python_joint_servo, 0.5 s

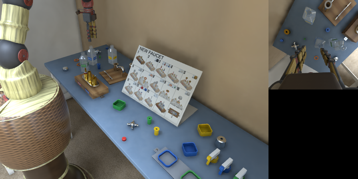R joints -33 32 24 69 0 55 87, 616 378 195, 0 0 -100, -81 -58 0, 55. Torso joints 284. Base. Camera -103 -950 809, 52 62 -59, 77 -64 0
arm.servo_j([-0.569, 0.553, 0.419, 1.201, 0.005, 0.966, 1.514])
arm.gripper.move(0.055)
torso.move(0.284)
base.move(0.000, 0.000, 0.000)

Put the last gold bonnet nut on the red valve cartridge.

arm.servo_j([-0.567, 0.551, 0.420, 1.203, 0.006, 0.965, 1.511])
base.move(0.002, 0.082, 0.000)
